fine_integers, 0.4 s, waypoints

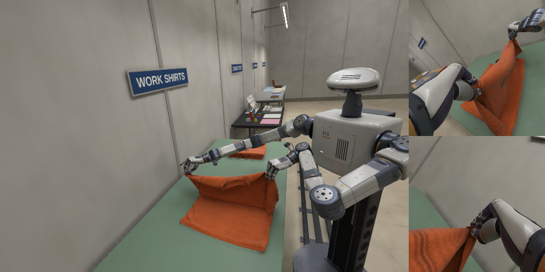R 734 -529 183, 70 -6 -71, 71 -6 70, 0, tips 15 31 123, 21 45 124, 3 43 124, -12 47 121, -28 87 110. L 365 -173 223, 39 -23 -89, -91 9 -42, 0, tips 15 -41 125, 22 -51 126, 5 -50 126, -12 -47 122, -27 -49 109. Base. Camera 943 541 795, -30 -89 -33, -93 36 -11
73403,-52947,18336,18240,16753,6885,0,1504,3149,12291,2126,4545,12400,343,4285,12360,-1234,4684,12125,-2758,8749,10974,36456,-17315,22310,-19204,21990,-6564,0,1453,-4098,12483,2214,-5114,12595,478,-5047,12633,-1245,-4693,12191,-2718,-4922,10871,0,0,0

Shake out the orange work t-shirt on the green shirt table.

73388,-52941,16243,18240,16745,6887,0,1876,5772,11223,1906,3026,11569,490,3792,12081,-1236,4715,12110,-2719,8885,10969,36452,-17301,20183,-19203,21991,-6558,0,1902,-7504,10668,1862,-3042,11620,489,-3932,12024,-1244,-4769,12190,-2713,-4966,10918,9,10,-3
